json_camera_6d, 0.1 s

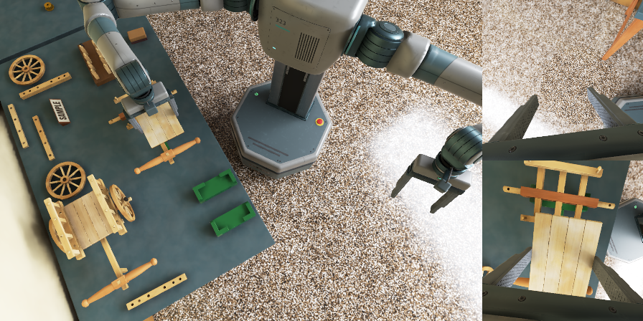R -281 -135 1075, 0 31 95, 87 -46 15, 119. L 502 116 925, -2 58 82, -89 -38 24, 100. Base. Camera 1136, 0 -31 -95
{"right": {"position": [-0.281, -0.135, 1.075], "rotation": [-0.489, -0.828, 0.274, 0.872, -0.465, 0.153], "gripper": 0.119}, "left": {"position": [0.502, 0.116, 0.925], "rotation": [-0.447, 0.724, -0.525, -0.894, -0.376, 0.243], "gripper": 0.100}, "base": [0.000, 0.000, 0.000]}

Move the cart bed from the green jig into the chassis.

{"right": {"position": [-0.334, -0.191, 1.105], "rotation": [-0.488, -0.831, 0.267, 0.873, -0.463, 0.152], "gripper": 0.109}, "left": {"position": [0.502, 0.116, 0.925], "rotation": [-0.447, 0.724, -0.526, -0.894, -0.375, 0.243], "gripper": 0.100}, "base": [0.000, 0.000, 0.000]}
